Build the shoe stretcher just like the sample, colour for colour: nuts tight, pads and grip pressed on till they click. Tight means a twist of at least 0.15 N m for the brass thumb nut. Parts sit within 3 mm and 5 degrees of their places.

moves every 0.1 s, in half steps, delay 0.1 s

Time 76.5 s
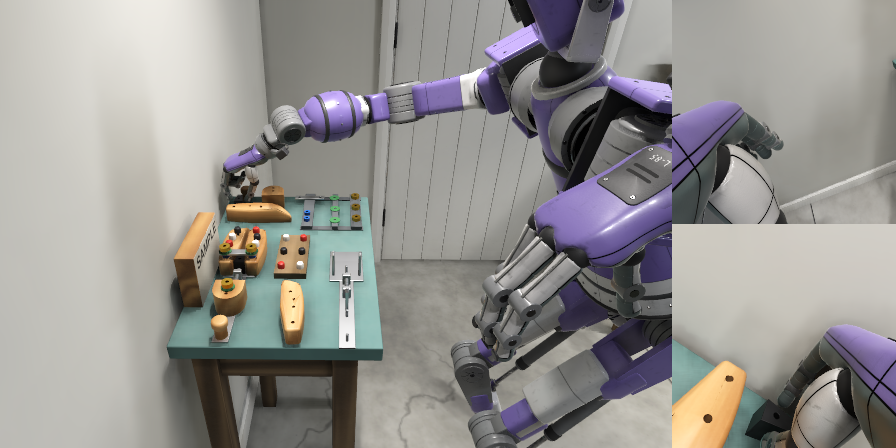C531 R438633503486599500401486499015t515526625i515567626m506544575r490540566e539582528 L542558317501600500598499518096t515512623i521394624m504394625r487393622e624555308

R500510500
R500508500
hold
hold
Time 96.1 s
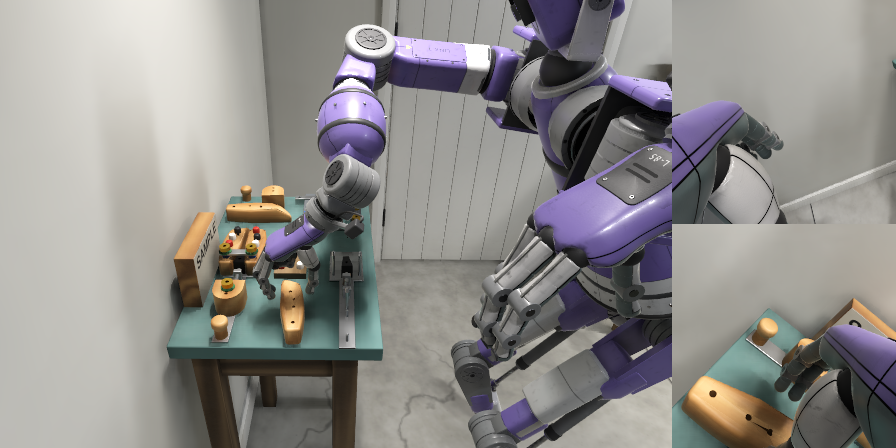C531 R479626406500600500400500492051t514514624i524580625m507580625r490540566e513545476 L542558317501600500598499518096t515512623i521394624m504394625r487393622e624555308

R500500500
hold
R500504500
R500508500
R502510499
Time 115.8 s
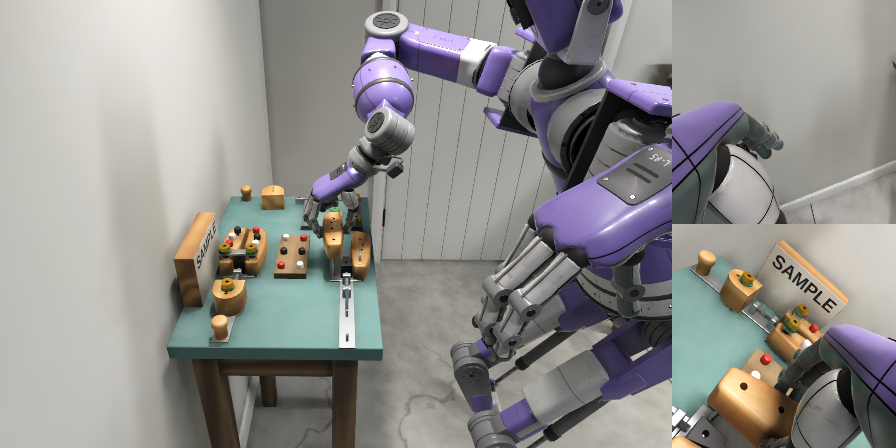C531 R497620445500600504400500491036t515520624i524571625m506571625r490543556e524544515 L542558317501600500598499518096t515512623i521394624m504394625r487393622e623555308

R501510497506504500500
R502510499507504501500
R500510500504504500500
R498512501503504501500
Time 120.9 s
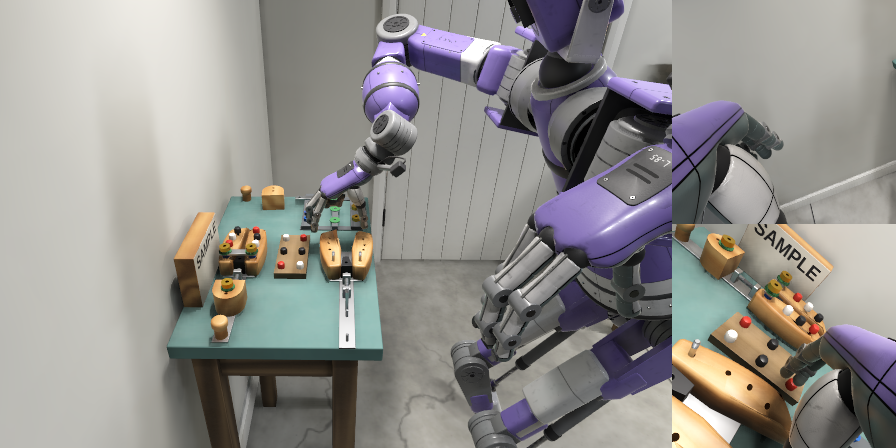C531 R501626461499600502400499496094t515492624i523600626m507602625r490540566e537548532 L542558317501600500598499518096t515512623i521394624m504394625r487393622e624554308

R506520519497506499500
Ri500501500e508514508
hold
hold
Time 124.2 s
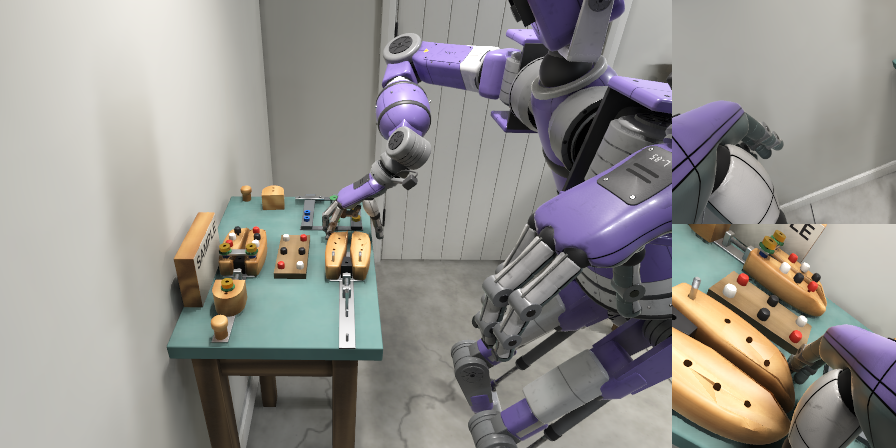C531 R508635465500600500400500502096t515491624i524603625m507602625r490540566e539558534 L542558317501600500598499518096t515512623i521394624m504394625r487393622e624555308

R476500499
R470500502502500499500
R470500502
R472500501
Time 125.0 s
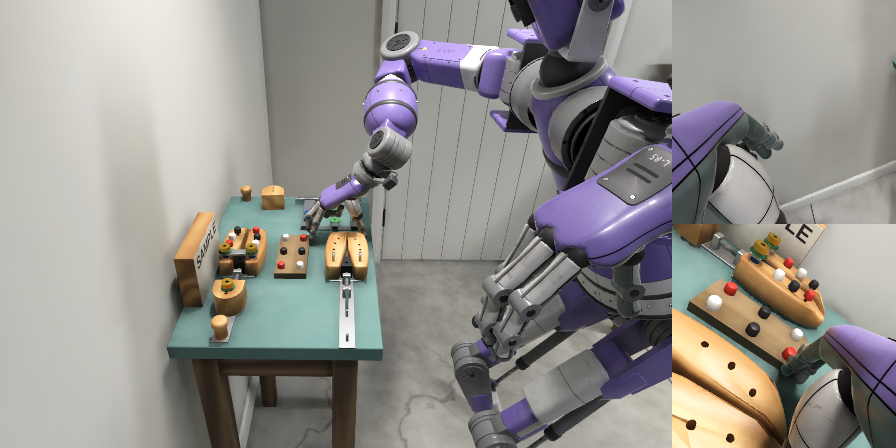C531 R499635465501600500400501501096t515491624i524603625m507602625r490540566e537557533 L542558317501600500598499518096t515512623i521394624m504394625r487393622e624555308

R509486501
R517472499
R519464499
R520466500
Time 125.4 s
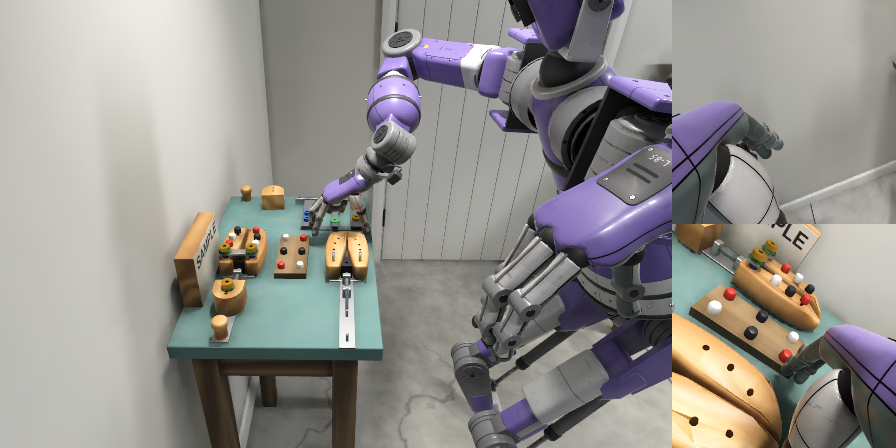C531 R502630465500600500400500501096t515491624i524603625m507602625r490540566e539555534 L542558317501600500598499518096t515512623i521394624m504394625r487393622e624555308

R512480502500500500500
R504494500
hold
hold
R493490505t500508500i500494500m500494500
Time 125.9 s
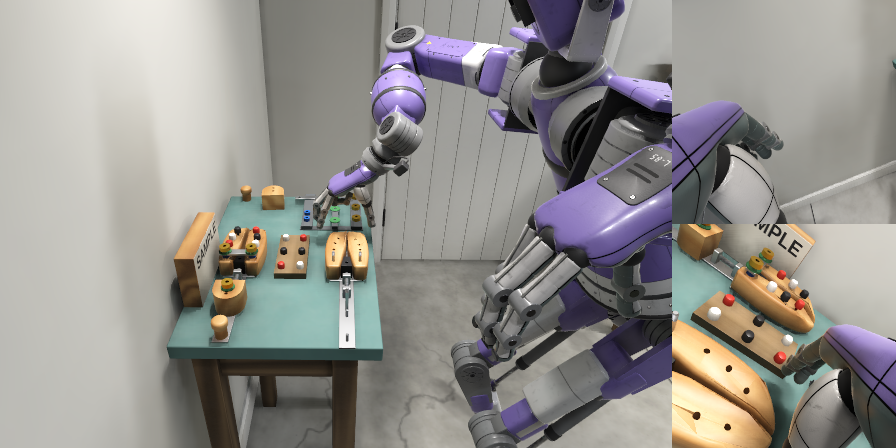C531 R504628465500600500400500501096t515491624i524603625m507602625r490540566e540554535 L542558317501600500598499518096t515512623i521394624m504394625r487393622e624555308

R482484514t500513500i500488500m500488500
R462488533500498500500t500513500i500488500m500487500
R442494553498496501500t500506500i500490500m500489500e538484528
R428498567498496501500t500505500i500495500m500495500 Le497502499
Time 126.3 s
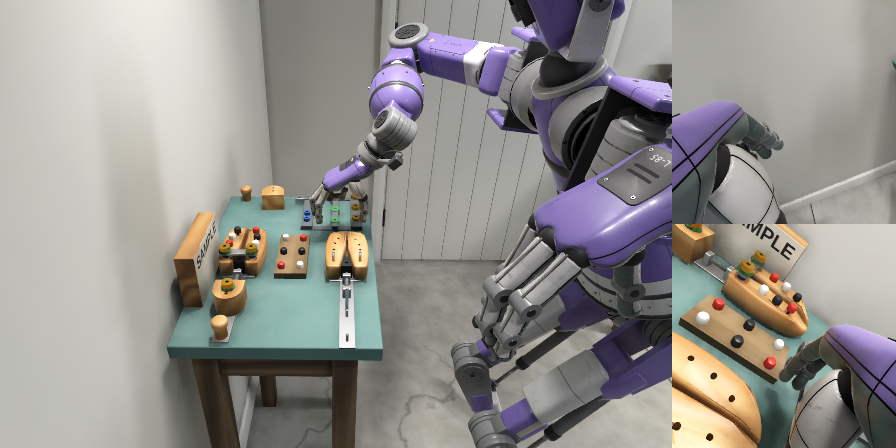C531 R498626470500600500400500500071t515504624i524590625m507590625r490540566e545551539 L542558317501600500598499518096t515512623i521394624m504394625r487393622e624554308

R423498569501496502500t500506500i500498500m500499500
R420500573500494500500t500515500i500495500m500496500r500500498
R419498571t500501500i500499500m500499500r500500501
R420500573501496502500r500500501e500492500
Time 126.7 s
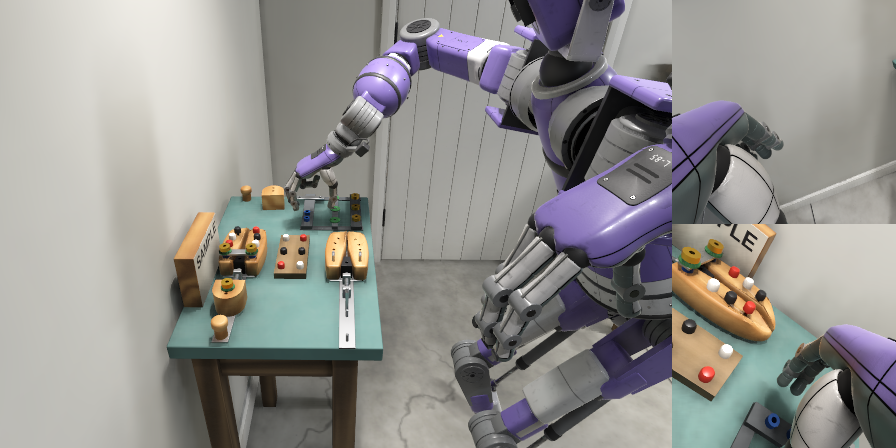C531 R481625485500600500400500497056t515514624i523585625m507585625r490540565e549550542 L542558317501600500598499518096t515512623i521394624m504394625r487393622e624555308

R422498572501496502500r500500501e491486495
R425498569501496502500e491500493
R430498562501496502500e485512491
R450500545t500499500
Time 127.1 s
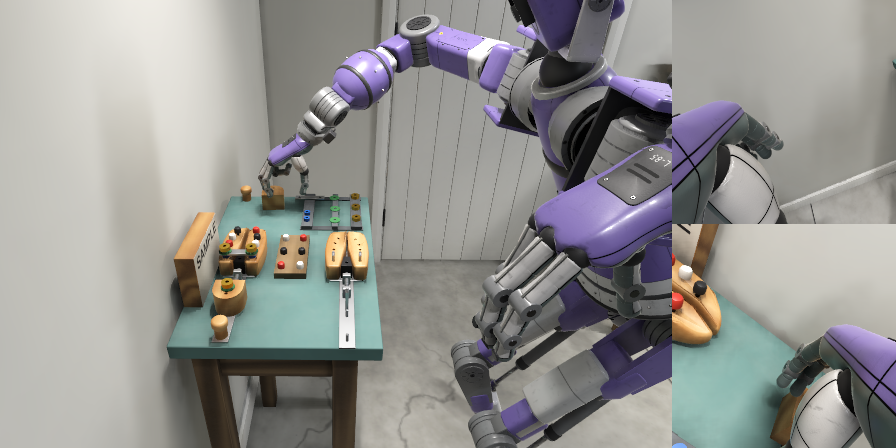C531 R465625499500600500400500494062t515509624i524585625m507585625r490540566e547550540 L542558317501600500598499518096t515512623i521394624m504394625r487393622e623555308

R466500532501498502500
R485500515
R495500504
R500500500500500500500
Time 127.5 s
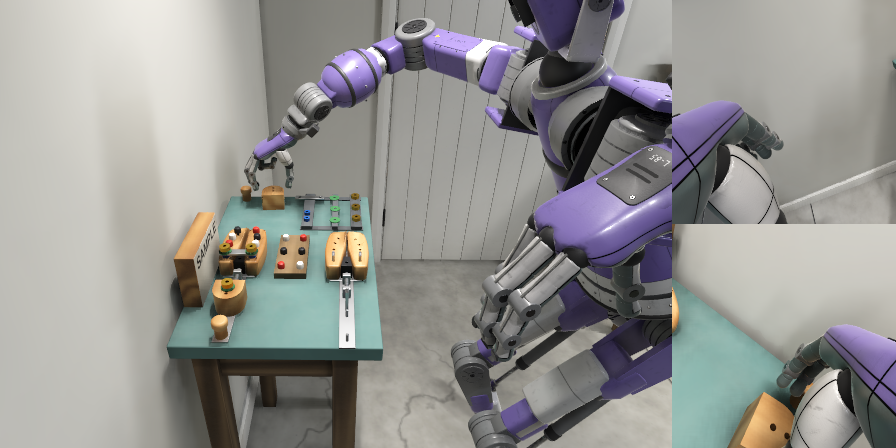C531 R458625505499600500400499492063t515508624i524585625m507585625r490540566e545550539 L542558317501600500598499518096t515512623i521394624m504394625r487393622e624555308

hold
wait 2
R500506500
R500510500
R501512497
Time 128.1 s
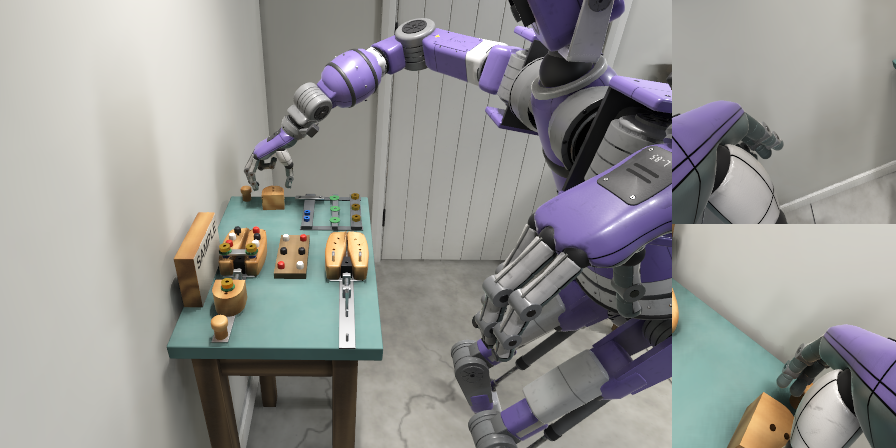C531 R458626505500600500400500492063t515508624i524585625m507585625r490540566e545550539 L542558317501600500598499518096t515512623i521394624m504394625r487393622e624555308

R501510497
R500510500
R500512500
R500512500
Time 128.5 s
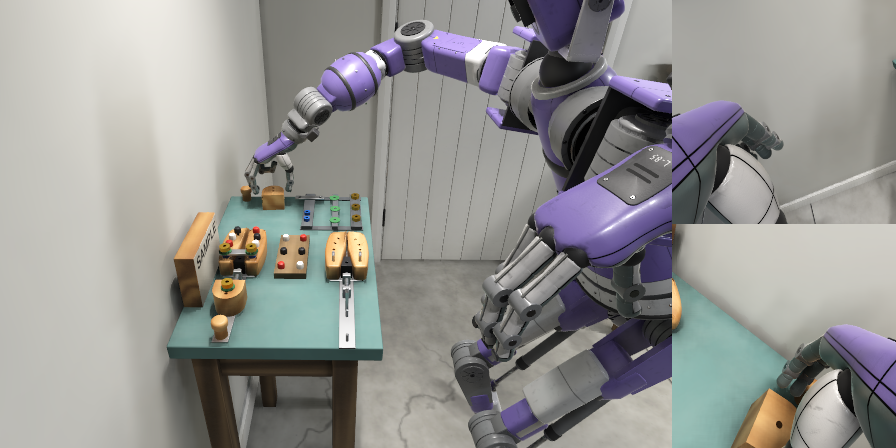C531 R458628505500600500400500492063t515508624i524585625m507585625r490540566e545551539 L542558317501600500598499518096t515512623i521394624m504394625r487393622e624555308

R500512500
R500512500
R500510500
R500510500
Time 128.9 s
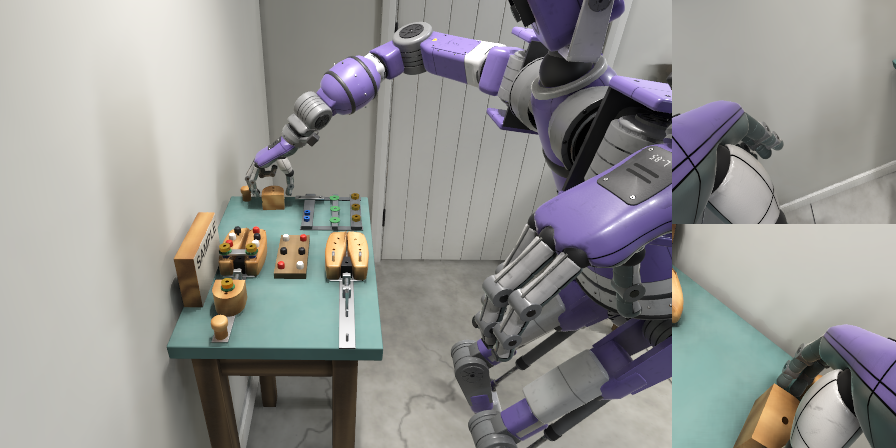C531 R459631505500600500400500492063t515508624i524585625m507585625r490540566e544552538 L542558317501600500598499518096t515512623i521394624m504394625r487393622e624555308

R500510500
R500508500
hold
hold
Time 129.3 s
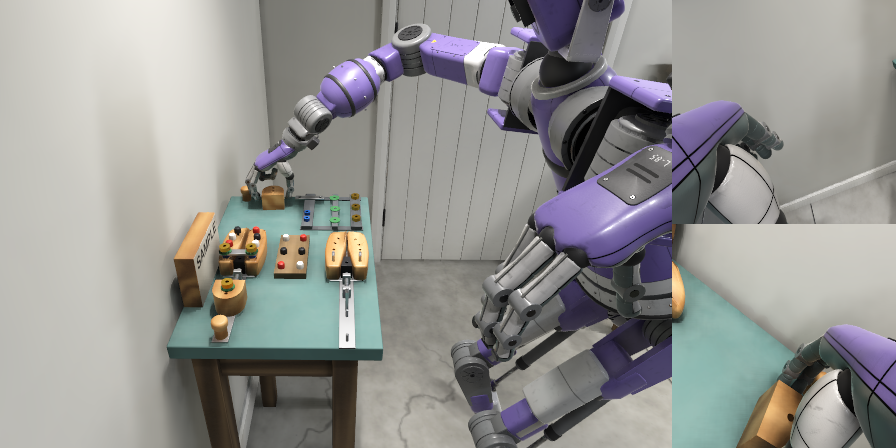C531 R459632505500600500400500492063t515508624i524585625m507585625r490540566e544553538 L542558317501600500598499518096t515512623i521394624m504394625r487393622e624555308

hold
Rt500506500i500495500m500495500
hold
Ri500495500m500495500
Rt500505500i500495500m500495500
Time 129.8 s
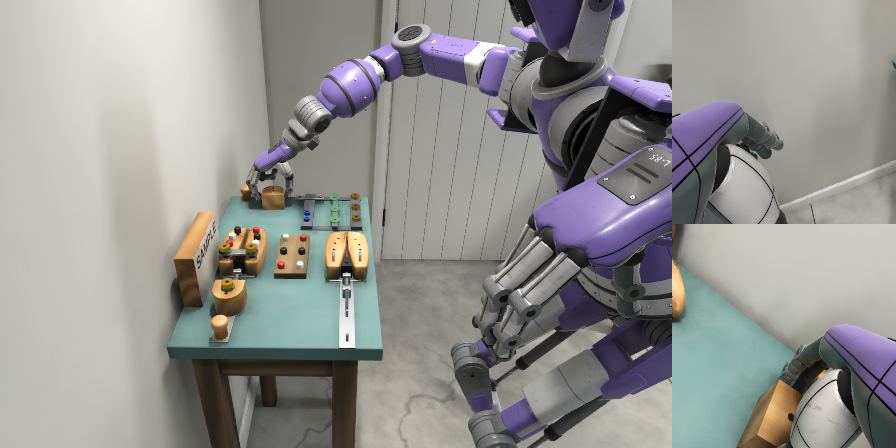C531 R459632505500600500400500492053t515513624i523581625m507581625r490540566e544553538 L542558317501600500598499518096t515512623i521394624m504394625r487393622e624555308

Ri500495500m500495500
Rt499500500i500499500m499500500
Rt500509499i500497499m500497499r500500499
Rt501519497i499493499m500493498r500500497
Rt502525496i499489499m500490498
Rt502523496i499489499m499490498r500500497
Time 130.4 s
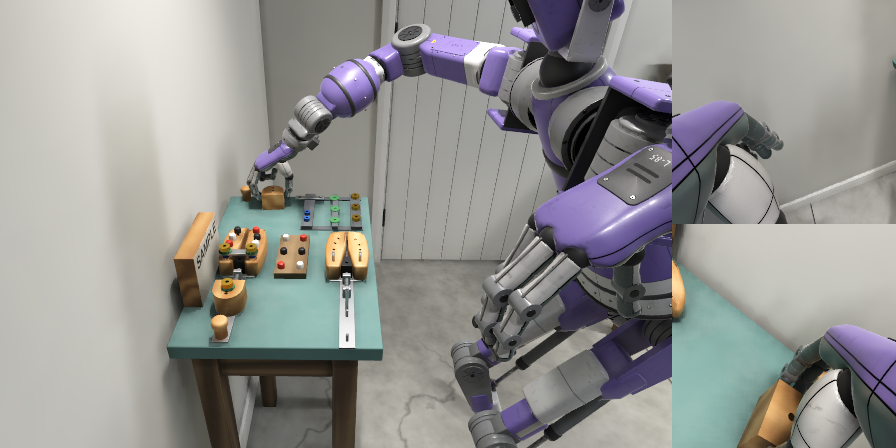C531 R459632505500600500400500492049t515515624i524579625m507579625r490540564e544553538 L542558317501600500598499518096t515512623i521394624m504394625r487393622e624555308

R500490500t502523496i499487498m499487497r500500497
R500474500
R506464489499512498500r500500497
R517466467499532498500m500488497r500501497
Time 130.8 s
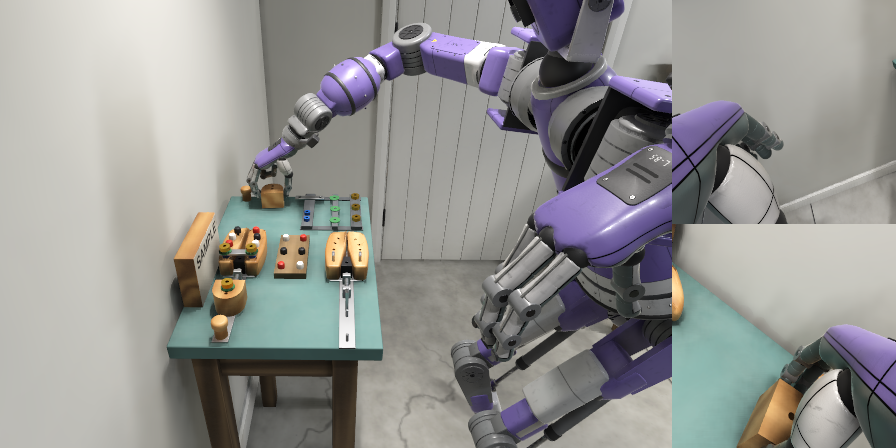C531 R459629505500600500400500493048t515515624i523579625m506578625r490540561e545552539 L542558317501600500598499518096t515512623i521394624m504394625r487393622e623555308

R525470446500552500500
R529480434500562500500r500501497e464490472
R533486428500568500500e446490453
R533488428502570499500e439490443
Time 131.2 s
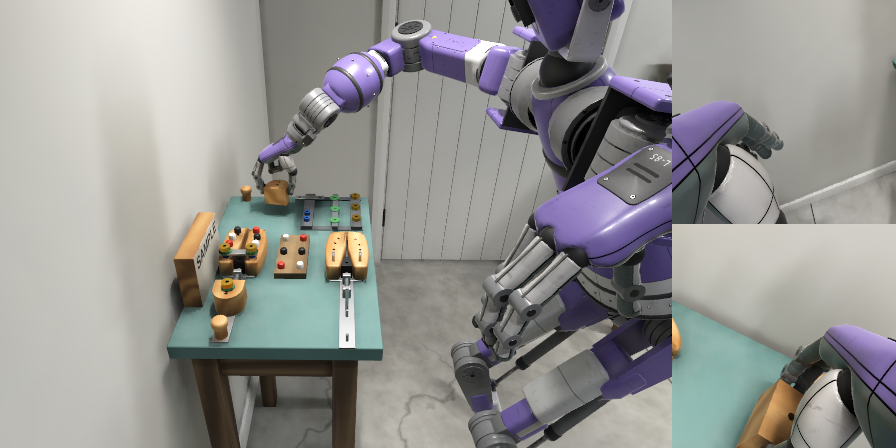C531 R464624493500600499405500532048t515515624i524578625m506578625r490541557e538550533 L542558317501600500598499518096t515512623i521394624m504394625r487393622e623555308

R533488428502570499500r500501499e434492430
R533488428502568499500
R535490424501570497500
R534490427499570498500
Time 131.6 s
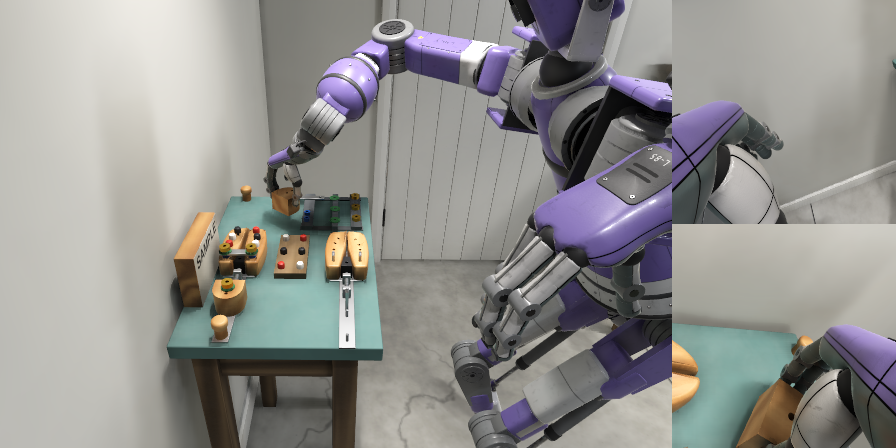C531 R471621478499600500433500574048t515515624i524578625m506578625r490542556e525549518 L542558317501600500598499518096t515512623i521394624m504394625r487393622e624555308

R536490426499570498500e450498406
R535490424501570497500e456482399
R534488425501570497500e463464392
R534488427501568497500e474462398
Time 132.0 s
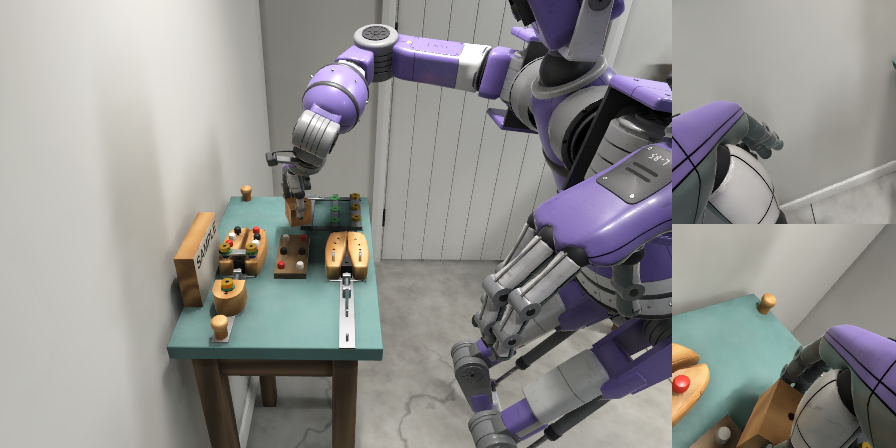C531 R478619463500600500478500598048t515515624i524578625m506578625r490542556e516546498 L542558317501600500598499518096t515512623i521394624m504394625r487393622e623555308

R533486428499570498500e482474406
R534488427499570498500
R534488427499570498500
R534490427499570498500
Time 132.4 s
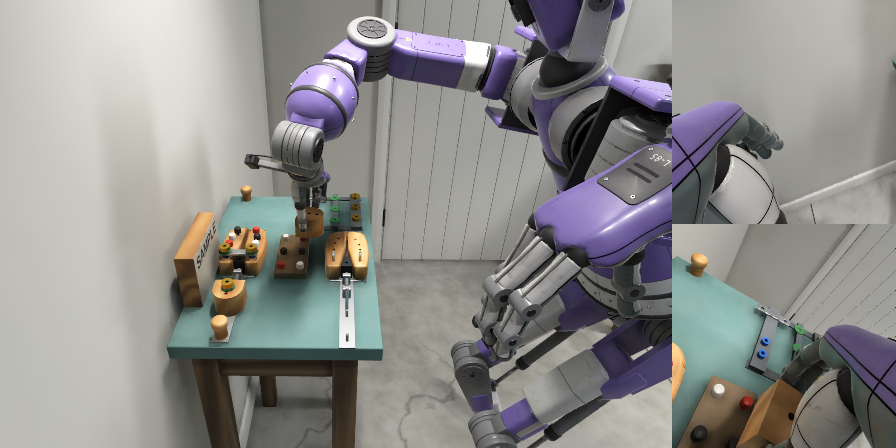C531 R486616447500600500529500596048t515515624i524578625m506578625r490542556e513544481 L542558317501600500598499518096t515512623i521394624m504394625r487393622e624555308

R533490430500570500500e498498438
R535488429500568500500
R533486428500568500500
R533488430499568498500
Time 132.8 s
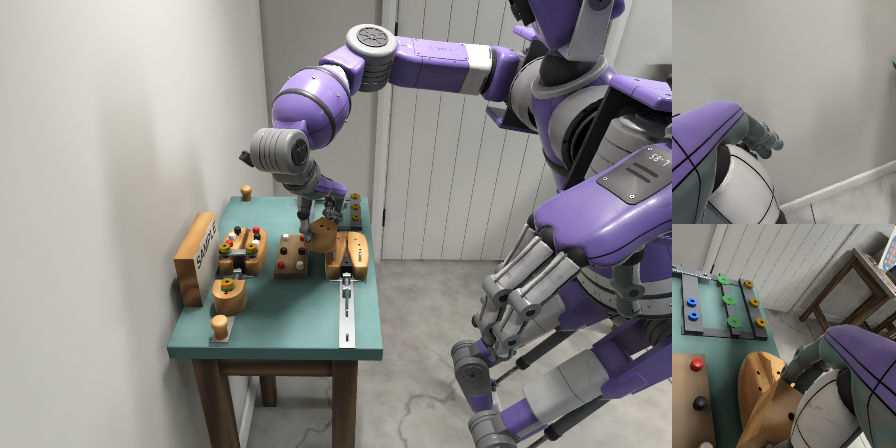C531 R493613432500600501573500569048t515515624i524578625m506578625r490542556e513545469 L542558317501600500598499518096t515512623i521394624m504394625r487393622e624555308

R531490430497568499500
R533488428498570501500
R530496433500566500500
R529508440497560499500
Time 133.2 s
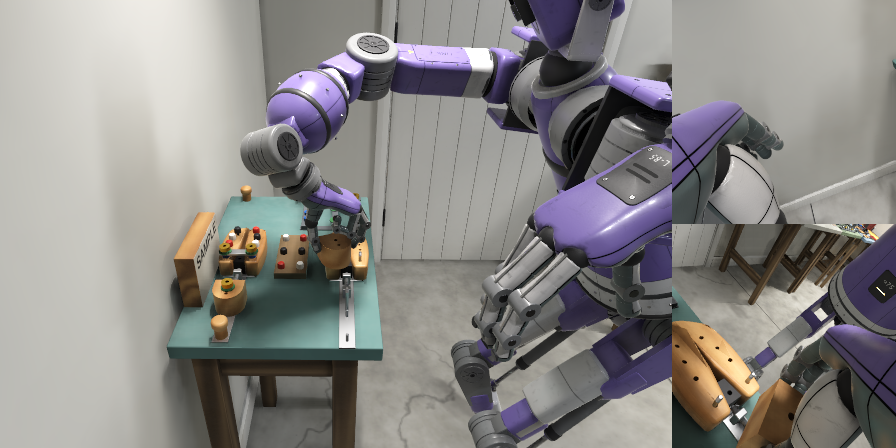C531 R500611417500600501597500525048t515515624i524578625m506578625r490542556e513547466 L542558317501600500598499518096t515512623i521394624m504394625r487393622e624555308

R523522456497544499500
R510532478498522501500
R501532493
hold
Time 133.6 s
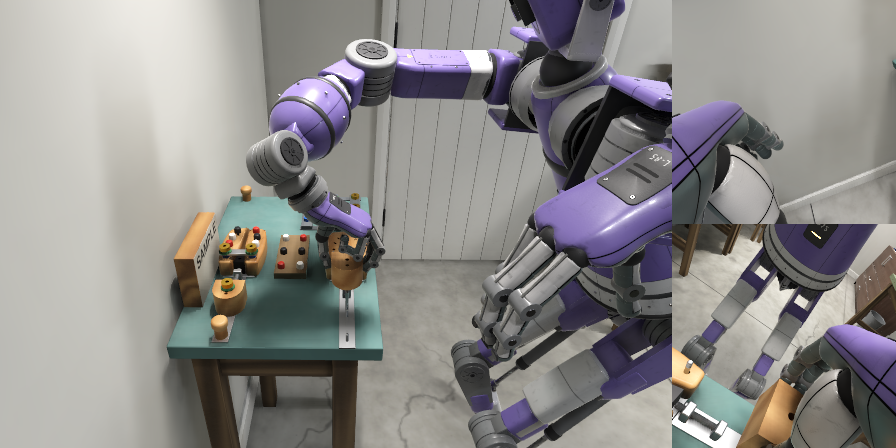C531 R504616409500600500600500499048t515515624i524578625m506578625r490542556e513551466 L542558317501600500598499518096t515512623i521394624m504394625r487393622e624555308

hold
hold
R501502502
R501508502497500499500
